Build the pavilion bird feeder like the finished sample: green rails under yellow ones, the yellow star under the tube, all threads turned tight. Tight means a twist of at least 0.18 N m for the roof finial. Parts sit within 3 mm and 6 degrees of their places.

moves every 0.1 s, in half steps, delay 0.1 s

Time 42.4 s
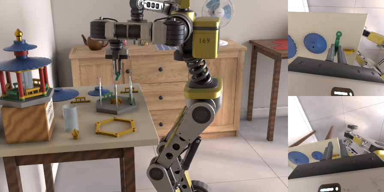C519 R488588726499600500599501512022e538547776 L461616678499600500600501494011e453551610

L459448406499454498500
L464456402500450500500
L466460398500448500500
L470464396497446499500
L475466394497444499500e530484400
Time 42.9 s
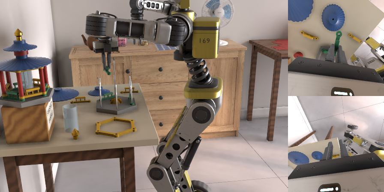C519 R488588726500600500599500512022e538547776 L451603652500600501592500539011e453543582

L481468393500444500500e540480401
L489470391500446500500e547490402
L501472392499448498500e555496405
L510472392497450499500
L524478393497454499500
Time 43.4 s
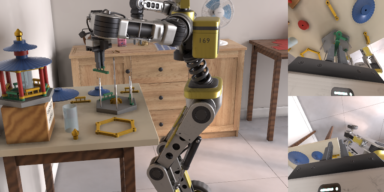C519 R488589726500600500599500512022e538547776 L448594622500600501561499579011e465540555

L535488401500462500500
L539510426500476500500
L536528452497490499500
L521534476497496499500
L507528492
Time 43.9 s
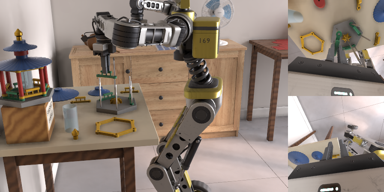C519 R488588726500600500599500512022e538547776 L457596602500600500539500592011e482545536

L502516499
hold
hold
hold
L497504499500502500500
L496510500
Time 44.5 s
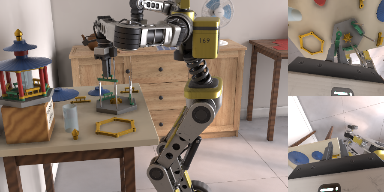C519 R488588726499600500599500512022e538547776 L457599602500600500539500592011e483546535

L497512499500502500500
L500512500
L500510500
L500510500
L500512500
